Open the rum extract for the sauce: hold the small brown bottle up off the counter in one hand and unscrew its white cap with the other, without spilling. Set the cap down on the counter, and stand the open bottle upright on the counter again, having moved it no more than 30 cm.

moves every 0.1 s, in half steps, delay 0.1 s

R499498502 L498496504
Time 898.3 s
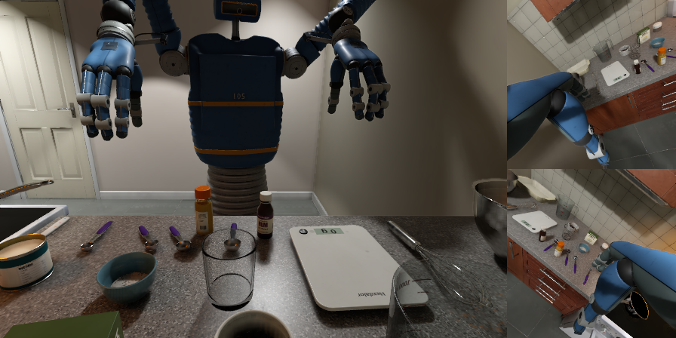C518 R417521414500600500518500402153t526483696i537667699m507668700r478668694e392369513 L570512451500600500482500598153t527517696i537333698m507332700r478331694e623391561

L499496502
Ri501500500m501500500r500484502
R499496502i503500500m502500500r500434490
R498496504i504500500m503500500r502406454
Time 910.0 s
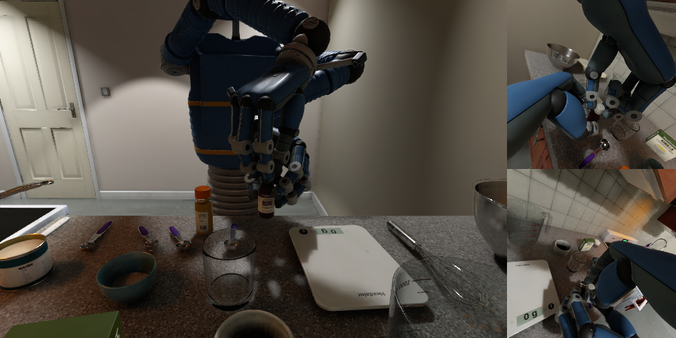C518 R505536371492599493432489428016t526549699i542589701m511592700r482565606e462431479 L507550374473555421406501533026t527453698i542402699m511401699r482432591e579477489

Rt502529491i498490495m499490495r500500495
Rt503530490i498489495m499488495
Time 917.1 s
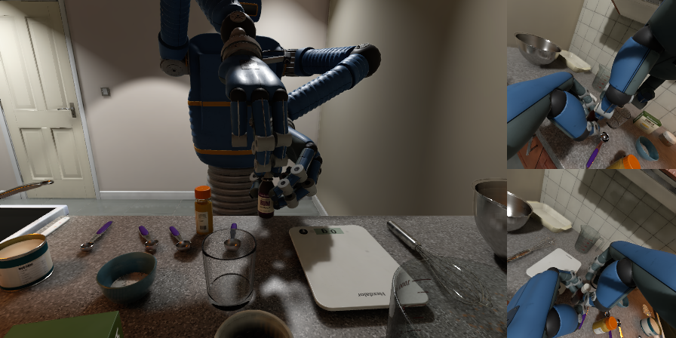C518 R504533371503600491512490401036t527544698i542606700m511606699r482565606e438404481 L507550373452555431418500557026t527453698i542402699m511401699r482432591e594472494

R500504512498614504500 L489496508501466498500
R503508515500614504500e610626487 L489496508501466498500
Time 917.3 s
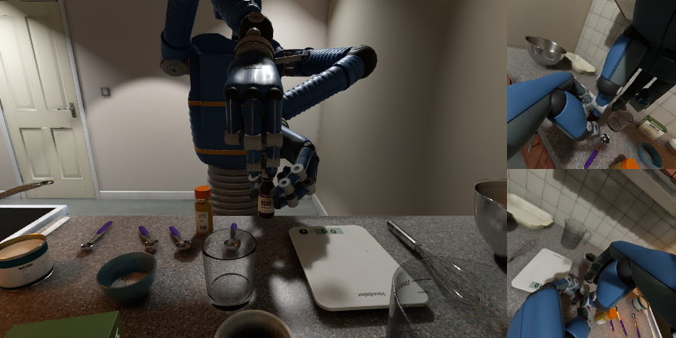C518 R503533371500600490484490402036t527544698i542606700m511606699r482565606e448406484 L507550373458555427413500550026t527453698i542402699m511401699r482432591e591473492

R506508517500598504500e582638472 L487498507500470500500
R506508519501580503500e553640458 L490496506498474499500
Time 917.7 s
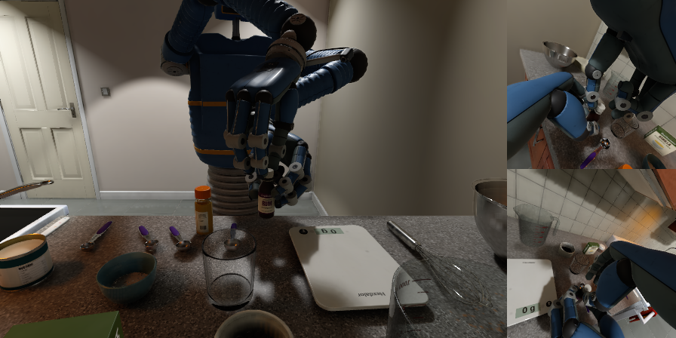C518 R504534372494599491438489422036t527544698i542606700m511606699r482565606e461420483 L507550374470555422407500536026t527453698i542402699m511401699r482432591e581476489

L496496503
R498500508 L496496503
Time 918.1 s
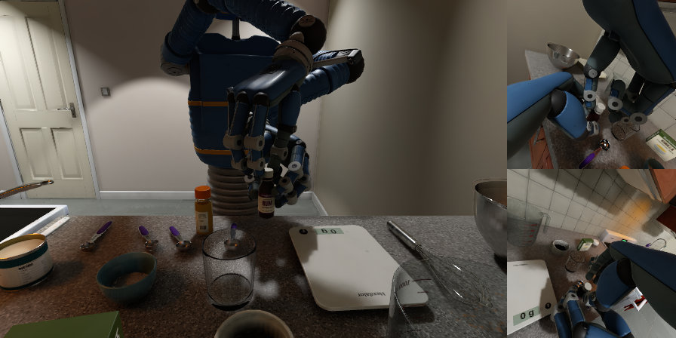C518 R504535373492599492432489428036t527544698i542606700m511606699r482565606e462426481 L507550374473555421406501533026t527453698i542402699m511401699r482432591e579477488

Rt500503500i500497500m500497500 L499496502502500501500
R498498504t500504500i500495500m500496500e494534483 L497496501
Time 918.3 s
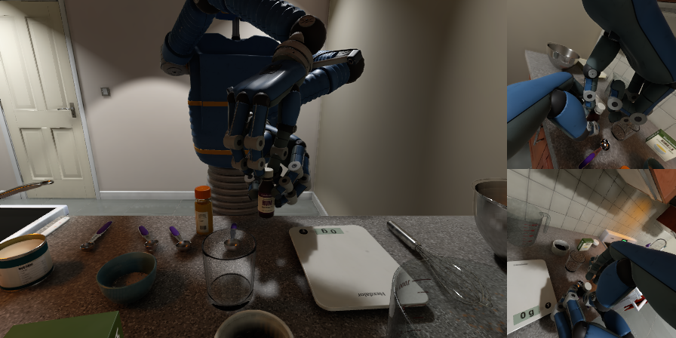C518 R504535373492599492432489428036t527544698i542606700m511606699r482565606e462426481 L507550374473555421406501533026t527453698i542402699m511401699r482432591e579477488

Rt500504500m500496500e491536479
R498500504t500504500i499495500m500496500 L496496503
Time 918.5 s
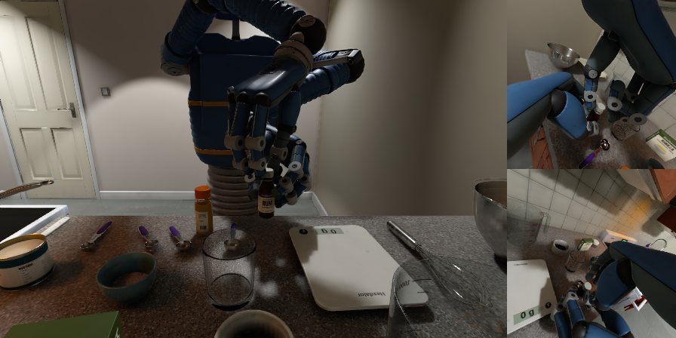C518 R504535373492599493432489427030t527546698i542602700m511603699r482565606e462426481 L507550374473555421406500533026t527453698i542402699m511401699r482432591e579477488

Rt500503500i500495500m500496500e489538478
Rt500503500i500495500m500496500
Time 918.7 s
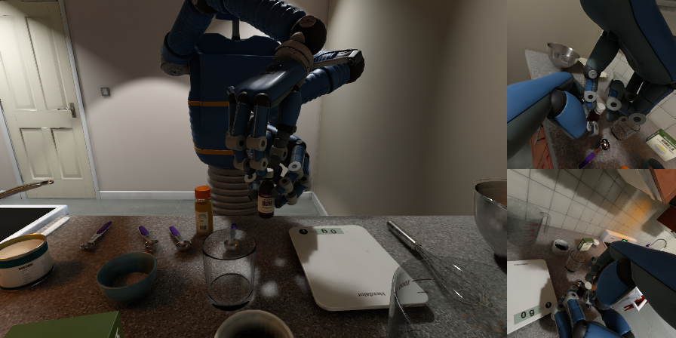C518 R504535373492599492432489427026t527549698i542600700m511601699r482565606e461427480 L507550374472555421406500533026t527453698i542402699m511401699r482432591e579477488

Rt500503500i500495500m500496500e486536479
Rt499504500i500499500m500496500
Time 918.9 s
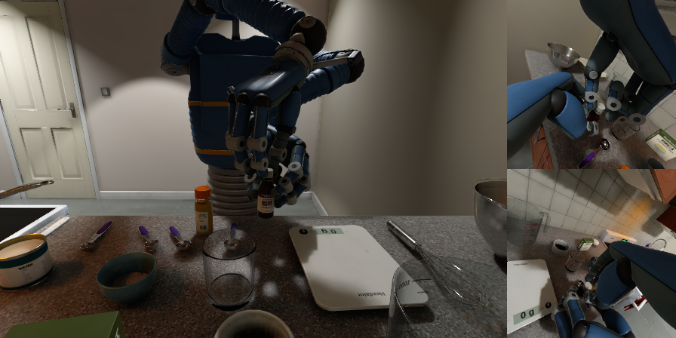C518 R504535373492599492432489428021t527550698i542597700m511598699r482565606e460427479 L507550374472555421406500533026t527453698i542402699m511401699r482432591e579477488

Rt499500500m500496500
Rt500499500m500496500
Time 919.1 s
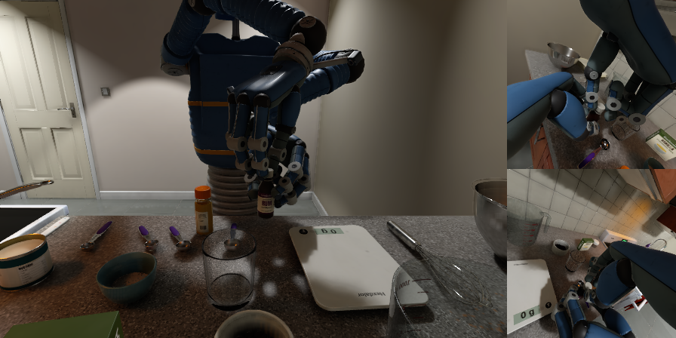C518 R504535373492599492432489427019t526551698i542597700m511596699r482565606e459428478 L507550374472555421406500533026t527453698i542402699m511401699r482432591e579477488

Rm500496500
R496496503m500495500
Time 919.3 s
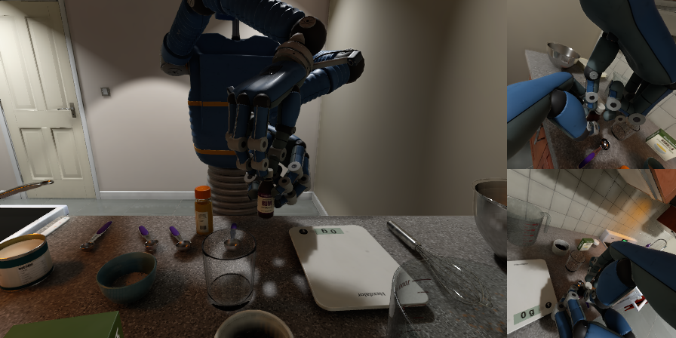C518 R504535373492599492432489427019t526551698i542597700m511593699r482565606e459428478 L507550374472555421406500533026t527453698i542402699m511401699r482432591e579477488

Rm500495500
Rm500495500
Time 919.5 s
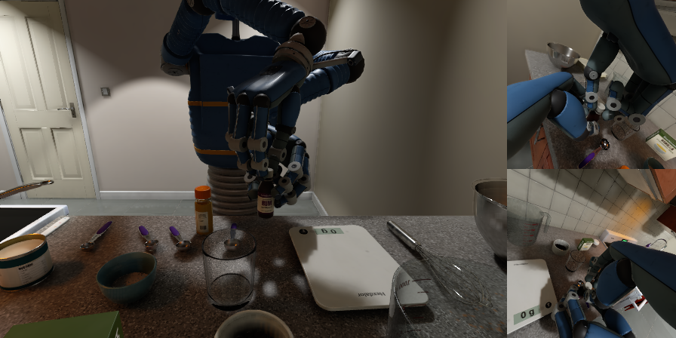C518 R504535373493599492432489427017t526550698i542597700m511590699r482565606e459428478 L507550374472555421406500533026t527453698i542402699m511401699r482432591e579477488

Rm500495500
Rt500501500i499498500m500501500
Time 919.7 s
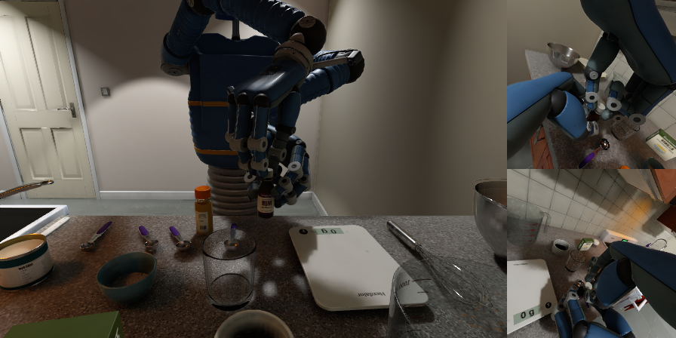C518 R504535373493599493432489427016t526550698i542597700m511587699r482565606e459428478 L507550374472555421406500533026t527453698i542402699m511401699r482432591e579477488

Rt500506499i499496499m500500499r500500498
Rt501510497i499495498m500498498r500500495
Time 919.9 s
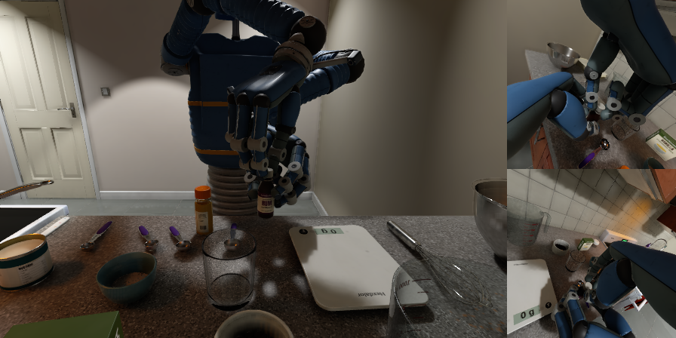C518 R504535373493599493432489427015t526550698i542596700m511587699r482565606e459428478 L507550374472555421406500533026t527453698i542402699m511401699r482432591e579477488

Rt501512497i499494498m500496498
Rr500500495
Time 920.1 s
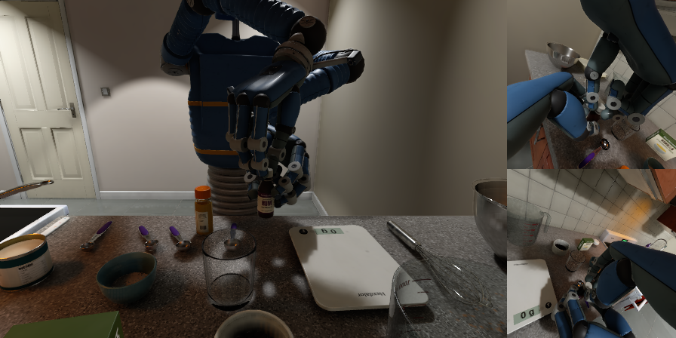C518 R504535373493599493432489427012t526553697i542596700m511586698r482565603e459428478 L507550374472555421406500533026t527453698i542402699m511401699r482432591e579477488

Ri499492498m500498499r500500495
R495496504
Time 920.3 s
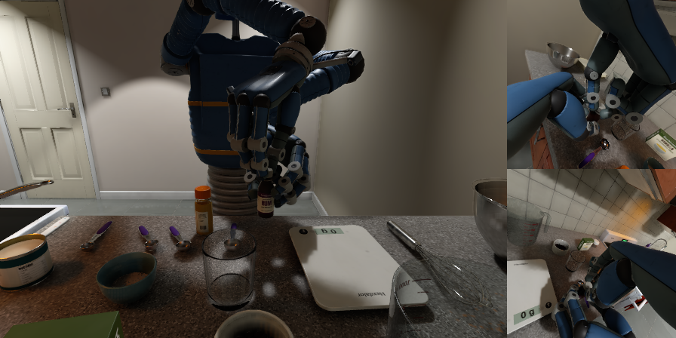C518 R504535373493599493432489427010t525555697i542597700m511584697r482565600e459428478 L506550374472555421406500533026t527453698i542402699m511401699r482432591e579477488

Rr500501496
Rm500499500r500501496
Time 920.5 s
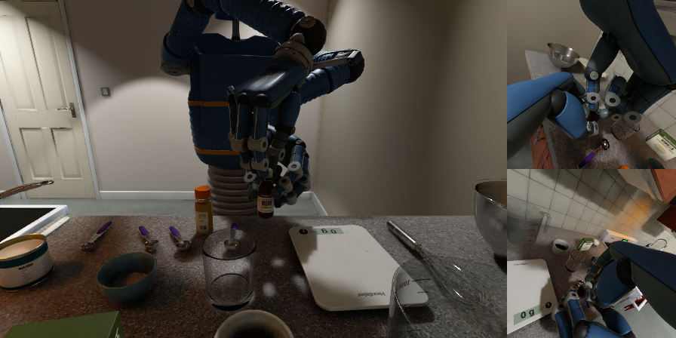C518 R504535373493599493432489427009t525554697i542596700m511583697r482565598e459428478 L506550374472555421406500533026t527453698i542402699m511401699r482432591e579477488

hold
R496496503t503509498i498491498r500501496
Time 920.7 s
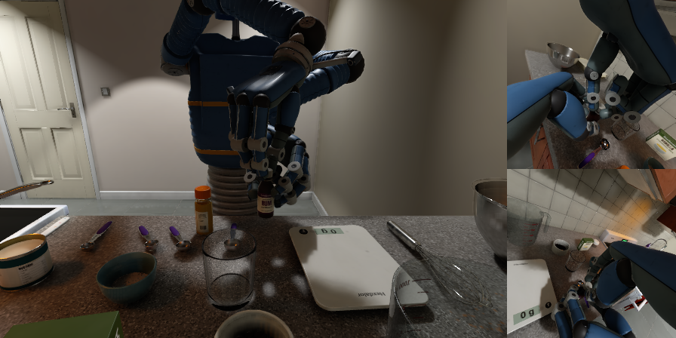C518 R504535373493599492432489427009t525554697i542596700m511583697r482566595e458428478 L506550374472555421406500533026t527454698i542402699m511401699r482432591e579477488

hold
Rt503510498m500499500r500502497
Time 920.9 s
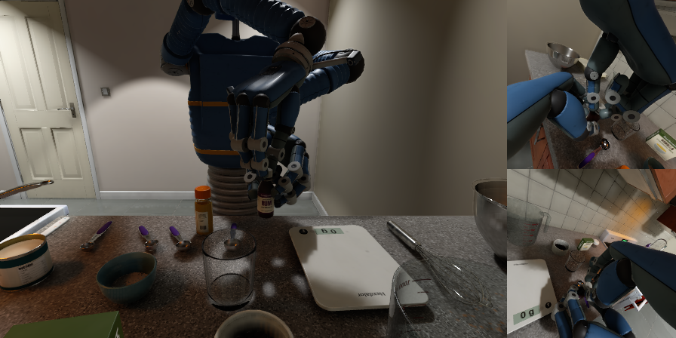C518 R504535373493599492432489427009t525554697i542596700m511582697r482567593e458428478 L506550374473555421406500533026t527454698i542402699m511401699r482432591e579477488

R496496503500490500500 L499496502500502500500
R495496502500474500500e471488491 L502496501500508500500
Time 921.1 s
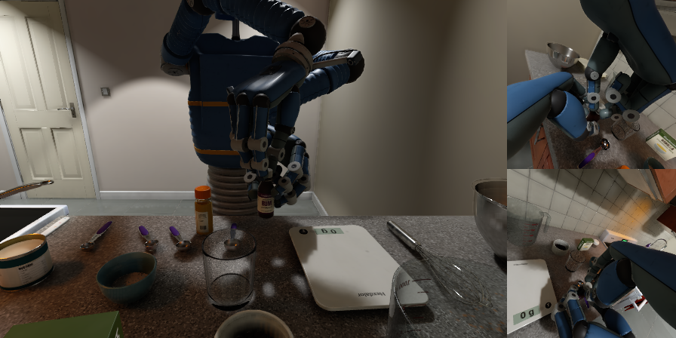C518 R504535373493599492432489427009t525554697i542596700m511582697r482568591e458428478 L507550374473555421406500533026t527454698i542402699m511401699r482432591e579477488

R494494499500448500500 L502496501499516502500
R492494498500424500500e415438485 L504494500499524502500
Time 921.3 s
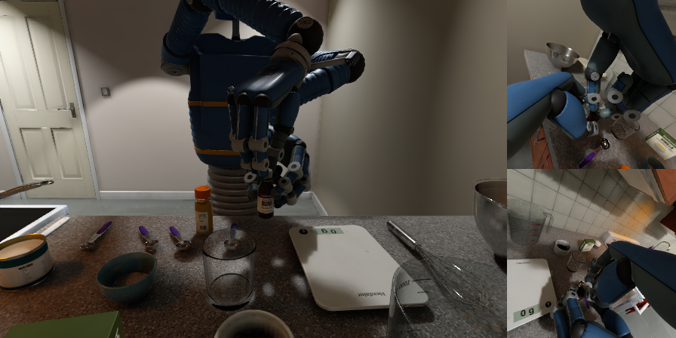C518 R504535373493599492437489423008t525554698i542596701m511581697r482568591e457426478 L507550374471555422406500535026t527454698i542402699m511401699r482432591e579477489

R492494498501404498500e389430482 L504496500499530502500
R492494498501386498500e365438476 L507494499500534500500
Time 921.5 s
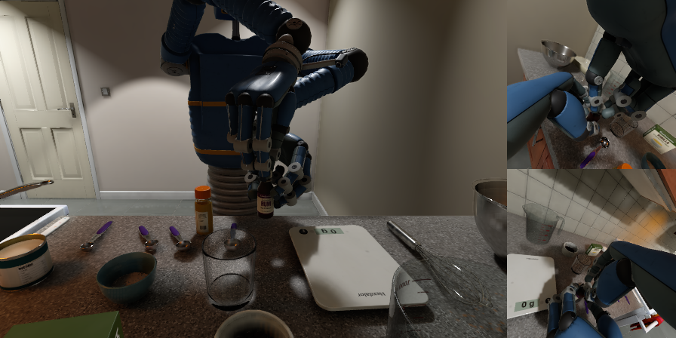C518 R503535372494599491453489412008t525554698i542596700m511581697r482568591e453421478 L506550373466555424409500540026t527454698i542402700m511401699r482432591e582476489

R494496499502384496500e355460468 L507496499500536500500
R496496500502392496500 L507496499500534500500
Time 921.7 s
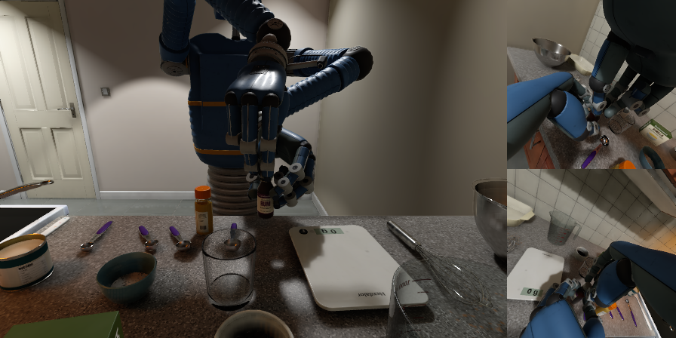C518 R503535371496599490481489403008t525554698i542596700m511581697r482568591e444414477 L507550373460555427412500548026t527454698i542402700m511401699r482432591e587475491

R497496501502404496500 L506496501500530500500
R499496502500414496500 L504496500500526500500
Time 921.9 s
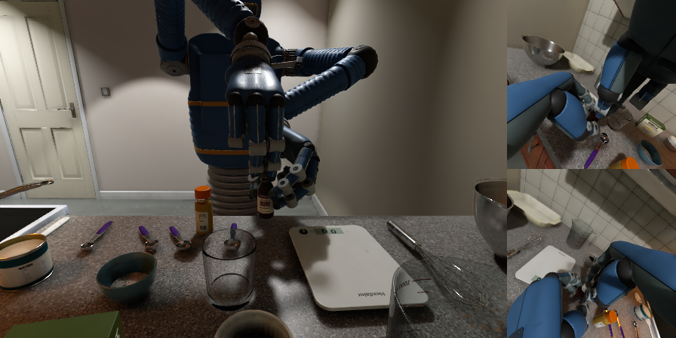C518 R503535371498599490503490401008t525554698i542596701m511581697r482568591e433410475 L507550373455555430416500554026t527454698i542402700m511401699r482432591e592473493

R500496500500424496500e378560449 L504494502499522502500
R500496500500434496500e377582446 L504494502499520502500
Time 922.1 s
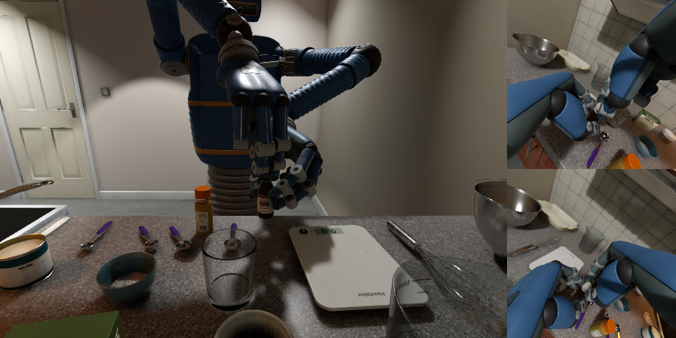C518 R503535371501600491531491405008t525554698i542596701m511581697r482568591e424410473 L507550373449556434421500561026t527454698i542402700m511401699r482432591e595472494

R501494498500442496500e376604443 L502494501500518500500
R499496497499446497500t504510498i498490497r500501499 L502494501500516500500
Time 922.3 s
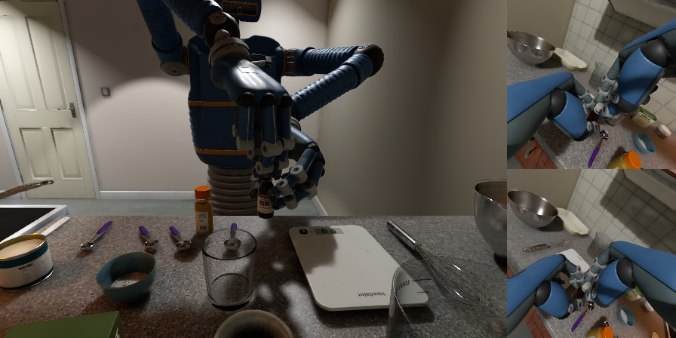C518 R504535371503600491544491411008t525554697i542596701m511581697r482568591e415413470 L507550373446555436423500564026t527454698i542402700m511401699r482432591e598472496

R499496497500448496500 L502494501500516500500
R499496497500448496500 L500496500500516500500
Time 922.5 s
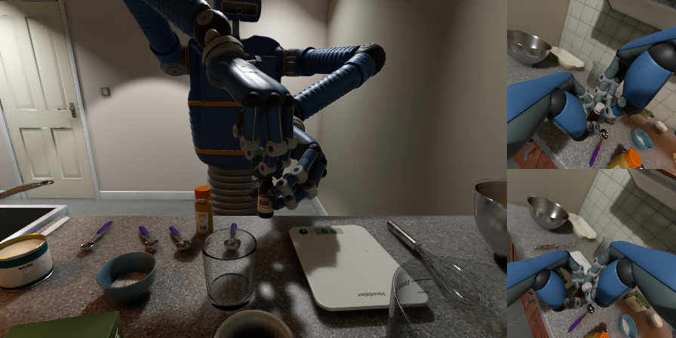C518 R504535371504600492559491420008t525554698i542595700m511581697r482569590e407419466 L507550373443555439427500568026t527453698i542402700m511401699r482432591e600471497

R499496497500446496500 L502496501500516500500t503468490m498519491
R499496497500446496500 L503496499498516499500
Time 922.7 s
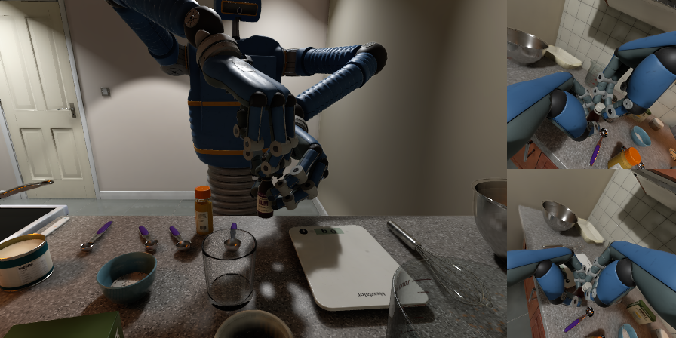C518 R504535370505600493569491428009t525554698i542595700m511581697r482569590e399427463 L507550373440555442430499571026t527453698i542402700m511401699r482432591e601470498

R499496497500444496500 L503496499498516499500
R500496500500444496500 L503496499498516499500
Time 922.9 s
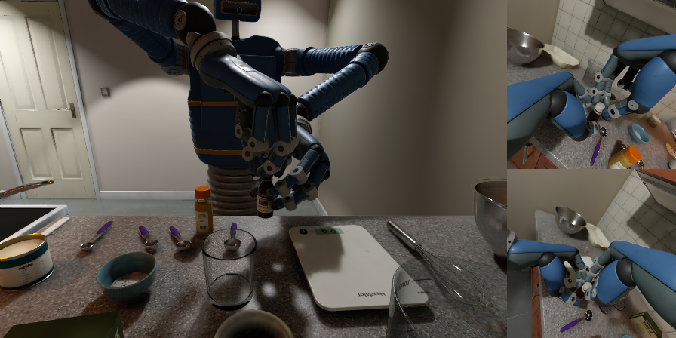C518 R504535370506600494579491439008t525554698i542595700m511581697r482569590e394436461 L507550373438555444433500574026t527454698i542402700m510402699r482432591e603470498

R502496501500440496500 L503496499500518500500
R502496501500436496500 L504496500500520500500
